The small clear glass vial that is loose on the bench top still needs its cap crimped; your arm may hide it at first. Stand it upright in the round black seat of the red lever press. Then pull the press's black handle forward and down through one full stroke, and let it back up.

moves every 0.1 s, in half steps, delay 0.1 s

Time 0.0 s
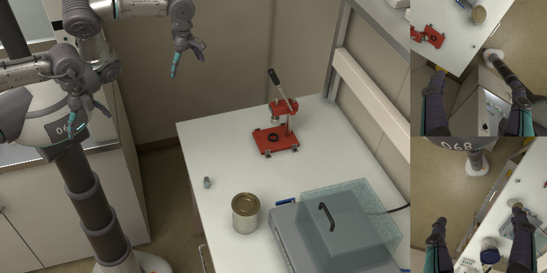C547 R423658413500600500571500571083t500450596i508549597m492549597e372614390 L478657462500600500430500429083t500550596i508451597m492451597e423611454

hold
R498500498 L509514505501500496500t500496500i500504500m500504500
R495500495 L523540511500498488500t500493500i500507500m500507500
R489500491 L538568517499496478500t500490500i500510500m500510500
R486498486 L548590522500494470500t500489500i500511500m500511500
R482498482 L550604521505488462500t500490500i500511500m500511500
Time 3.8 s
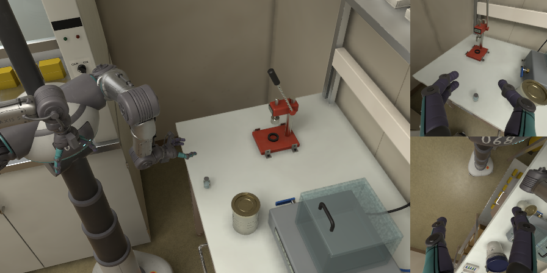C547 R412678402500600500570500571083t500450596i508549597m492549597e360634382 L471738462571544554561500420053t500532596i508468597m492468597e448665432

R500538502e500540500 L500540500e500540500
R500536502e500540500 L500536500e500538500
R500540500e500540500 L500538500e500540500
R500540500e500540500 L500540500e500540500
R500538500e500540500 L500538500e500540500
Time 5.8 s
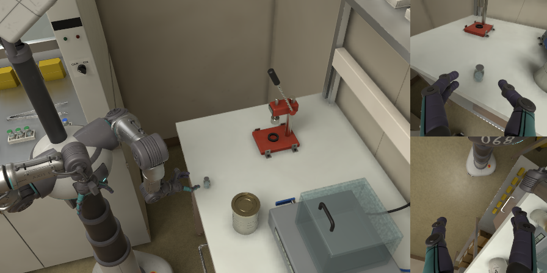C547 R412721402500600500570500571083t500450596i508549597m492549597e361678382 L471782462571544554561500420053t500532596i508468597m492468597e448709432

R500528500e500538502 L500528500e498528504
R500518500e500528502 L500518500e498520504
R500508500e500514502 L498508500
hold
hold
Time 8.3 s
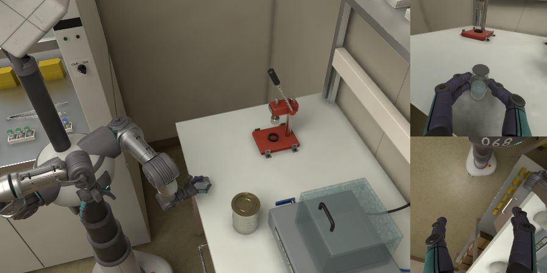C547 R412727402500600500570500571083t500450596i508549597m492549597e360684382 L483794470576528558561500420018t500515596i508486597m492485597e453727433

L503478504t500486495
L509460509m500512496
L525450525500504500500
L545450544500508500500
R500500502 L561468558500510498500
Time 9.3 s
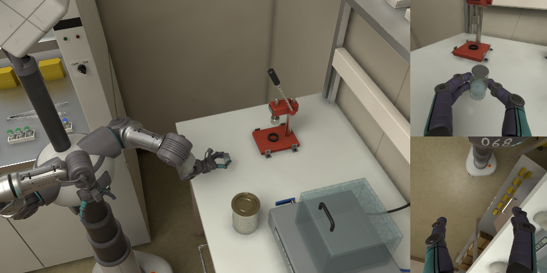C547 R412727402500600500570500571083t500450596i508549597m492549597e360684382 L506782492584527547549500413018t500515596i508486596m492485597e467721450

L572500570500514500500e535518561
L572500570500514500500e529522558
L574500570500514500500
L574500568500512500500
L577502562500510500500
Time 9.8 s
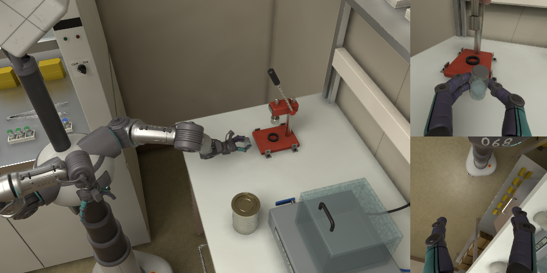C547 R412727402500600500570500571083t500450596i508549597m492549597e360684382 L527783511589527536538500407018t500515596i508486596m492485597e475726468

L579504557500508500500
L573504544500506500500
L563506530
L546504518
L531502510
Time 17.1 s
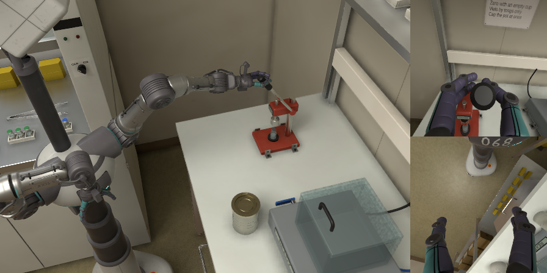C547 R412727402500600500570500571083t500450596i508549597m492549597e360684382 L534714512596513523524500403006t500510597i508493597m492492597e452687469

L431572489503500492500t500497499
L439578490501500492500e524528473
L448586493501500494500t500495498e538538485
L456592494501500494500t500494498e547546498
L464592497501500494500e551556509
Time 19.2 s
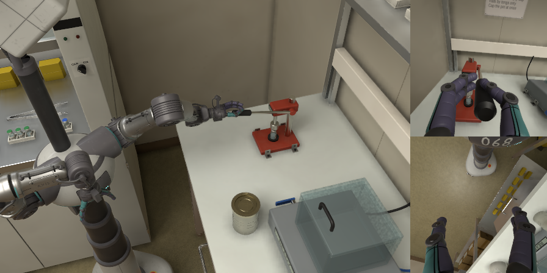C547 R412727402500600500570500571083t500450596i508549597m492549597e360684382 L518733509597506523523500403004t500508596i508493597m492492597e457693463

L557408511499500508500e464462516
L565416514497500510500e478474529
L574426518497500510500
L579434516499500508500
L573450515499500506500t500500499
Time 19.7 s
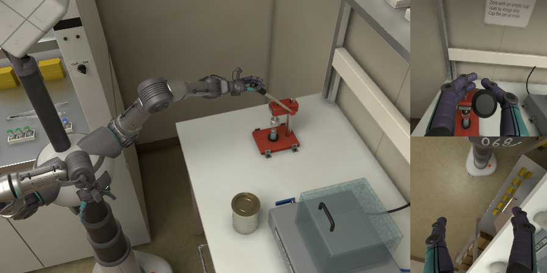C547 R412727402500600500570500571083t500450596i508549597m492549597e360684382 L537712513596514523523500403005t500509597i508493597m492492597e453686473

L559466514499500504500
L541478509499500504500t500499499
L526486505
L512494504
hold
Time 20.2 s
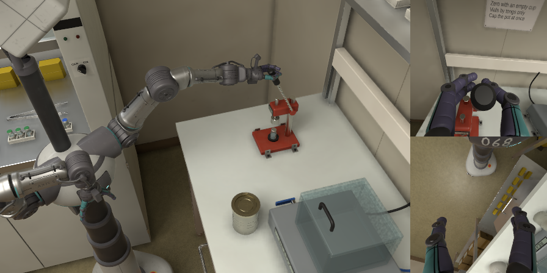C547 R412727402500600500570500571083t500450596i508549597m492549597e360684382 L547706515596517523524500403005t500509596i508493597m492492597e455688484

hold
hold
L490478497t500504500i500496500m500497500
L479456491t500507500i500492500m500493500
L461450487t500510500i500489500m500490500
L450456483t500512500i500488500m500488500
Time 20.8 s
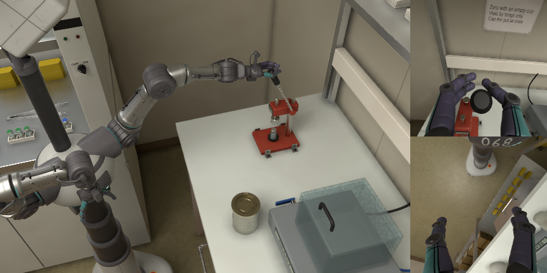C547 R412727402500600500570500571083t500450596i508549597m492549597e360684382 L544700514596517523523501403013t500513596i508489597m492488597e450684486

L438474482t500512500i500488500m500488500
L432494483t500512500i500487500m500487500
L435502486t500512500i500487500m500487500e454480450
L449504487t500512500i500488500m500488500e465488459
L471504492t500508500e480494479
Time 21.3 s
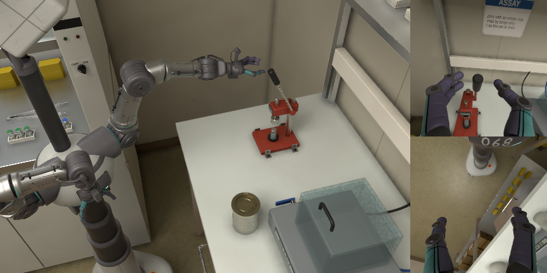C547 R412727402500600500570500571083t500450596i508549597m492549597e360684382 L528696510596517523523501403047t500530596i508471597m492471597e436677476

Le493498495
hold
hold
hold
hold
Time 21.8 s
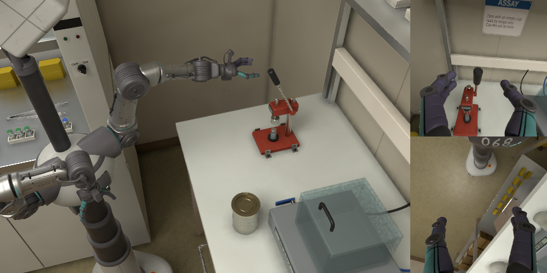C547 R412727402500600500570500571083t500450596i508549597m492549597e360684382 L525697509596517523523500403059t500536596i508465597m492465597e436677475

hold
hold
hold
hold
hold
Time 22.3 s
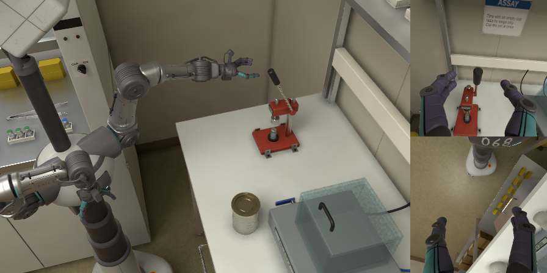C547 R412727402500600500570500571083t500450596i508549597m492549597e360684382 L525697509596517523523500403059t500536596i508465597m492465597e436677475

done
